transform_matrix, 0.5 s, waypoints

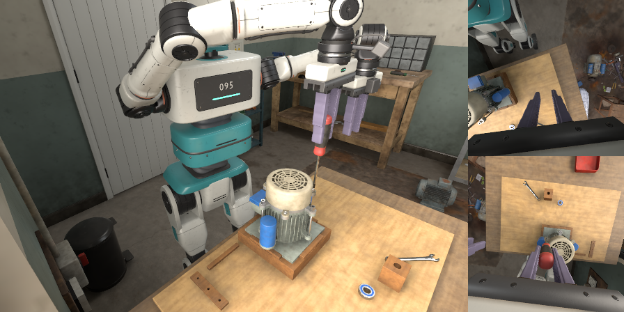R 462 64 335, 0 0 -100, 14 -99 0, 29. L 400 289 269, 0 0 -100, 0 100 0, 30. Base. Camera 808 -420 597, -73 49 -49, 57 82 -2
right matrix: 0.990 0.142 0.004 0.462 0.142 -0.990 0.003 0.064 0.005 -0.002 -1.000 0.335; gripper: 0.029
left matrix: -1.000 0.004 -0.002 0.400 0.004 1.000 0.001 0.289 0.002 0.001 -1.000 0.269; gripper: 0.030
base: 0.000 0.000 0.000

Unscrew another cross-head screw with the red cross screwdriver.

right matrix: 0.645 -0.765 0.004 0.463 -0.765 -0.645 -0.001 0.061 0.003 -0.003 -1.000 0.335; gripper: 0.000
left matrix: -1.000 0.004 -0.002 0.399 0.004 1.000 0.001 0.289 0.002 0.001 -1.000 0.270
